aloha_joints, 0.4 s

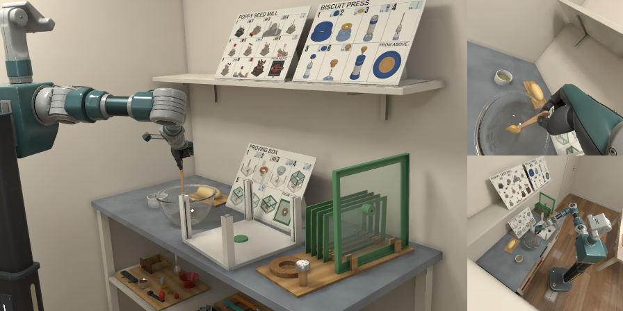R joints 66 90 -90 120 40 -23 44, 481 -318 254, 24 4 -97, 93 27 25, 0, tips 16 38 124, 17 53 125, 7 45 63, -10 43 56, -22 41 51. Torso joints 907. Base. Camera -1130 -1194 710, 90 37 -23, 36 -93 -5
[1.144, 1.574, -1.575, 2.091, 0.699, -0.403, 0.771, 0.00, 0.016, 0.038, 0.124, 0.017, 0.053, 0.125, 0.007, 0.045, 0.063, -0.010, 0.043, 0.056, -0.022, 0.041, 0.051, 0.907, 0.000, 0.000, 0.000]

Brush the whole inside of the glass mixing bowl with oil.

[1.134, 1.571, -1.583, 2.086, 0.661, -0.393, 0.800, 0.00, 0.018, 0.048, 0.121, 0.019, 0.043, 0.121, 0.007, 0.044, 0.063, -0.010, 0.043, 0.056, -0.021, 0.041, 0.052, 0.907, 0.000, 0.000, 0.000]
